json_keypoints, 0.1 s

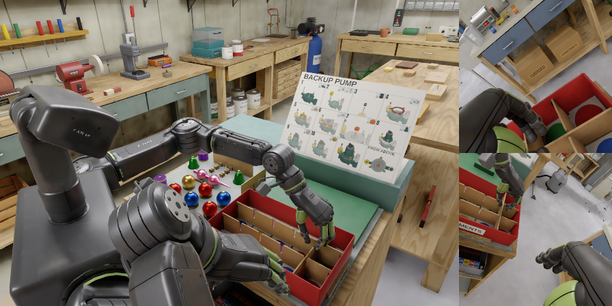R 218 -260 1124, 0 0 -100, 100 0 0, 96, tips 15 -12 123, 21 106 124, 4 106 125, -13 107 122, -28 104 102. L 515 -126 960, 1 -8 -100, -38 92 -8, 12, tips 15 -33 124, 24 -60 125, 6 -60 125, -10 -42 63, -22 -40 57. Base. Camera 72 -526 1531, 41 77 -48, 87 -49 -3
{"right": {"points": [218.7, -259.8, 1244.0, 160.5, -259.8, 1124.2, 276.5, -259.8, 1123.9], "thumb": [14.9, -12.0, 123.1], "index": [21.1, 105.7, 124.2], "middle": [3.9, 106.3, 125.3], "ring": [-12.5, 106.7, 121.6], "little": [-28.2, 104.4, 102.2]}, "left": {"points": [513.6, -115.9, 1079.7, 508.4, -111.0, 958.9, 520.7, -140.5, 961.4], "thumb": [14.8, -33.4, 124.4], "index": [23.7, -60.5, 125.3], "middle": [6.3, -60.4, 125.2], "ring": [-10.1, -41.7, 63.3], "little": [-22.1, -40.3, 57.2]}, "base": [0.0, 0.0, 0.000]}

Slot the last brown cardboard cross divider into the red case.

{"right": {"points": [218.2, -259.8, 1244.1, 160.1, -259.8, 1124.1, 276.1, -259.8, 1124.0]}, "left": {"points": [516.5, -82.7, 1108.6, 510.7, -78.0, 987.7, 526.1, -106.5, 990.2], "thumb": [14.8, -33.5, 124.4], "index": [23.8, -61.3, 125.4], "middle": [6.2, -60.3, 125.1], "ring": [-10.1, -40.9, 64.4], "little": [-22.0, -40.4, 57.3]}, "base": [0.0, -0.2, 0.000]}
